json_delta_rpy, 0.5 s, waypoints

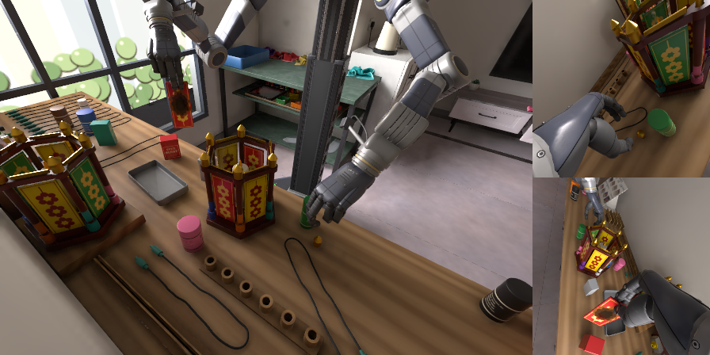R 529 -245 1053, 0 0 -100, 70 71 0, 0, tips 15 39 123, 23 50 125, 6 51 125, -10 43 56, -22 42 51. L 632 249 889, -1 -1 -100, -82 57 0, 39, tips 15 -20 124, 23 -74 126, 6 -74 125, -10 -40 66, -21 -39 60. Base. Camera 1035 295 1307, -69 -34 -64, -47 88 4

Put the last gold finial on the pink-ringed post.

{"right": {"position": {"x": -0.1, "y": -0.1, "z": 0.0}, "thumb": {"thumb_x": 8.1, "thumb_y": 49.1, "thumb_z": -36.0}, "index": {"index_x": -9.9, "index_y": -32.8, "index_z": -22.9}, "middle": {"middle_x": -2.9, "middle_y": -27.9, "middle_z": -22.0}, "ring": {"ring_x": -0.1, "ring_y": 0.2, "ring_z": -0.4}, "little": {"little_x": 0.6, "little_y": -0.9, "little_z": 0.7}}, "left": {"position": {"x": 0.0, "y": -0.1, "z": -59.0}, "rotation": {"roll": 0.2, "pitch": -0.5, "yaw": -0.1}, "grip": 0.41, "thumb": {"thumb_x": -0.4, "thumb_y": 0.8, "thumb_z": 0.0}, "index": {"index_x": 0.0, "index_y": -0.1, "index_z": -0.4}, "middle": {"middle_x": 0.0, "middle_y": -0.1, "middle_z": 0.0}, "ring": {"ring_x": 0.0, "ring_y": 0.1, "ring_z": 0.0}, "little": {"little_x": 0.2, "little_y": -0.1, "little_z": 0.0}}, "base": {"forward": 0.1, "left": 0.1, "turn_left": 0.0}}
